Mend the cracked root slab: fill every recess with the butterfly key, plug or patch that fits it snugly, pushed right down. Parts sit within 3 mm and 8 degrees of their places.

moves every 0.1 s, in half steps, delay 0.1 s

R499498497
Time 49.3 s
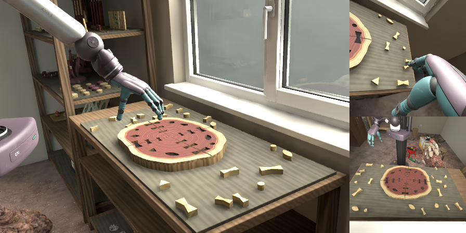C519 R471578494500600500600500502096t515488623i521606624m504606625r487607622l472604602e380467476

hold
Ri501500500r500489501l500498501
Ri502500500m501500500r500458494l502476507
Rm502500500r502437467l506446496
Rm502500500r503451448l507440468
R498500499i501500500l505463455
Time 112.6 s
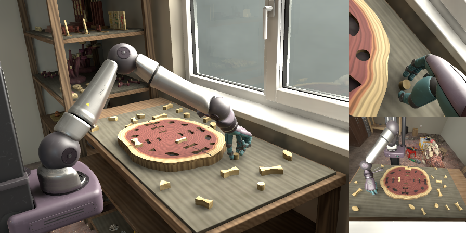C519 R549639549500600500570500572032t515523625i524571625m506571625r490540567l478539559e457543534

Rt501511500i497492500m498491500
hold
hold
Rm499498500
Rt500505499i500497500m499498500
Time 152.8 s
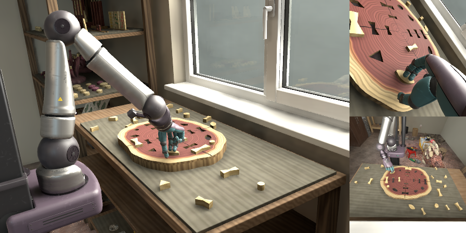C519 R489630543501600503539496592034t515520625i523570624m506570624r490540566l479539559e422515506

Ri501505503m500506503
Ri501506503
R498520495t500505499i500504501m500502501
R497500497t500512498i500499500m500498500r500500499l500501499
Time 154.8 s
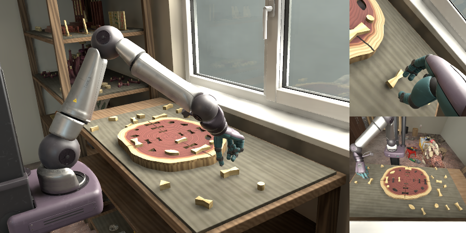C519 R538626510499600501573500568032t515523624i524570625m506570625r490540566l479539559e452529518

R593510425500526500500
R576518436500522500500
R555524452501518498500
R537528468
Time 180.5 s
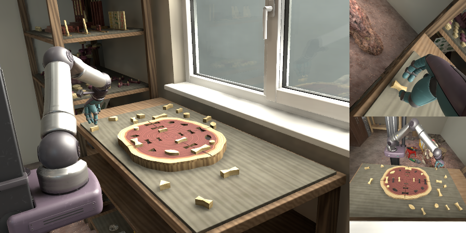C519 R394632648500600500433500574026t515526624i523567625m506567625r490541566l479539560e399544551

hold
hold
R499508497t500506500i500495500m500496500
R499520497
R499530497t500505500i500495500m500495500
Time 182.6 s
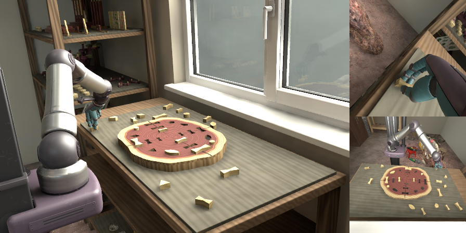C519 R394639648500600500433500574003t515538624i524556625m507557625r490540559l479540554e399546553

R509422493500506500500
R520424486500512500500r500501499l500501499
R538440477500520500500
R556460469500528500500
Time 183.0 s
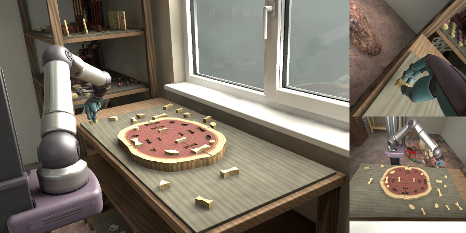C519 R396627647500600500436500577003t515538624i524556625m507557625r490542557l478542552e398540548

R575478461500538500500r499501499l500500499
R586490456502544501500
R593496452502548501500
R594498451502548501500
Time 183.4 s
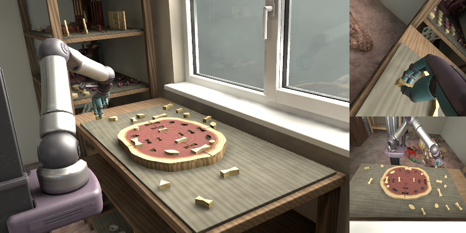C519 R408623641499600501454499589003t515538624i524556625m507557625r490543556l478542551e399534541

R596498449501550498500
R596500449501550498500
R596498449501550498500e506478472
R596498449500548500500e507482475
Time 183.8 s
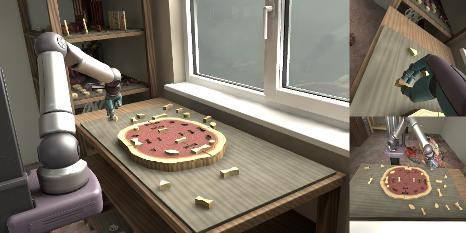C519 R424623634500600501480499598003t515538624i524556625m507557625r490543556l478542551e400529536

R596498449502548501500e503486480
R594498451502548501500e497490484
R594500451501550498500e493494489
R594498451501550498500e489498494
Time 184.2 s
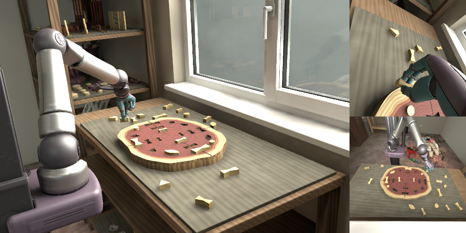C519 R438623627500600502504498600003t515538624i524556625m507557625r490543556l478542551e400527533

R594498451501550498500
R594498451501548498500
R594500451501548498500
R596498451501550498500
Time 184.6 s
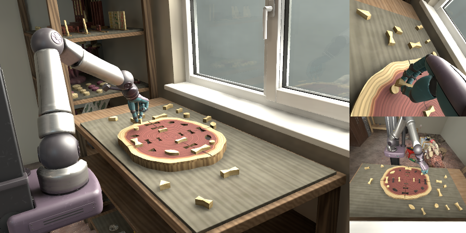C519 R453623620501600502532497595003t515538624i524556625m507557625r490543556l478542551e399527532

R596498449503550499500
R594498451501550498500t504520492
R596498449501548498500
R594498451501548498500e488534540
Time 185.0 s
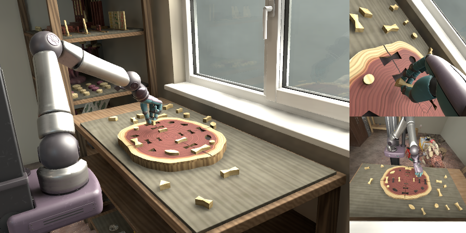C519 R471623611502600503560497580003t515538624i524556625m507557625r490543556l478542551e395531537

R596498451501550498500e490542547
R593500452501548498500e486556559
R589502453501546498500e485568565
R579508458501540498500e485576567
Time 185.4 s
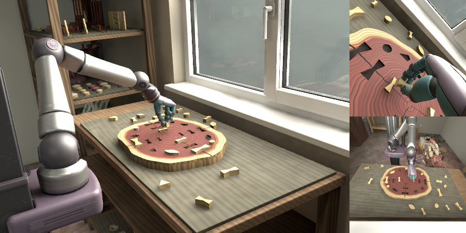C519 R485623605503600502577496564003t516537624i524556625m507557625r490543556l478542551e394536543

R565512466501534498500e492570559
R547518474501526498500e499556544
R532520482501518498500e504538529
R519520488
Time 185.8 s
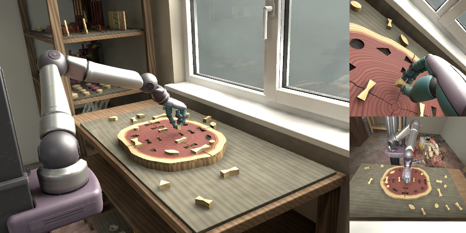C519 R497626599505600502589495545003t516537624i524556625m507557625r490543556l478542551e393549554

R509516493500506500500
R502512494500502500500
hold
hold
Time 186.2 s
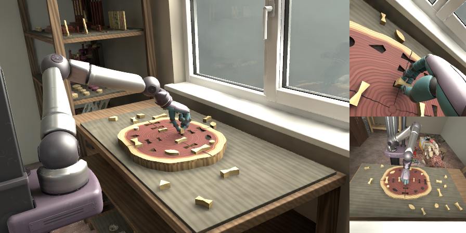C519 R499628598505600502591495542003t516537624i524556625m507557625r490543556l478542551e394550555

hold
R501502498i497489495m499491496
R503504499499502502500
R503506499
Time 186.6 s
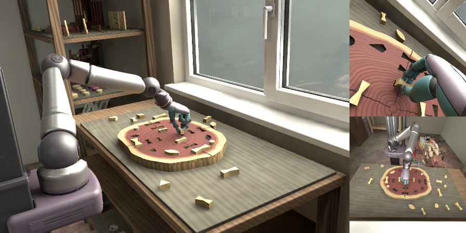C519 R499629598505600502591495542003t515537624i524556625m507557625r490543556l478542551e394550555

R501506498
R501508498
R501510498
R501516498
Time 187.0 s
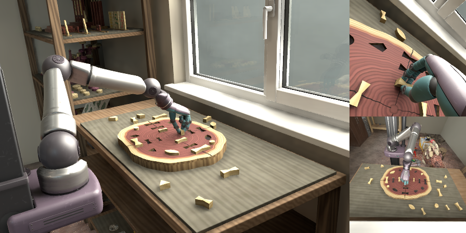C519 R500630598504600501591496541003t515537624i524556625m507557625r490543556l478542551e394551556

R499520497
hold
R499514497
hold
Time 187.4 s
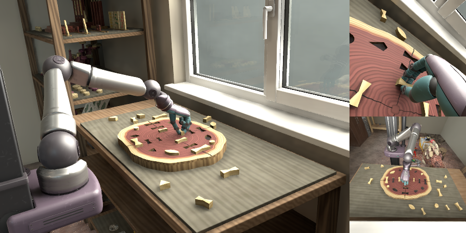C519 R500632598504600502591495541003t515538624i524556625m507556625r490543556l478542551e395552556

hold
R499506497t502510497i499494498m499495498
R499500497t501500500i500499500m500499500
R499498497t500498500i500502500m500502500
R499494497t500496500i500504500m500504500
R499482497t500490500i501511500m500511500r500499502l500499501
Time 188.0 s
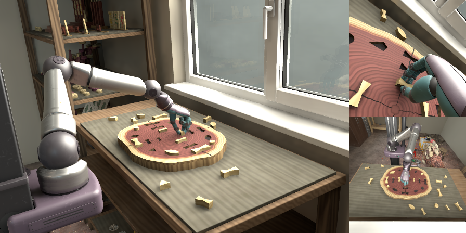C519 R500632598504600501591496541007t515535624i524557625m507558625r490543556l478542551e395552556

R497470497t500483500i500516500m500515500r501497503l501497503
R492466493t500488500i499512500m500511500r500498506l500499504
R483472488499500502500t500494500r500499504l501499503e479496493
R474484484498500506500r500500503l501500505e473504497
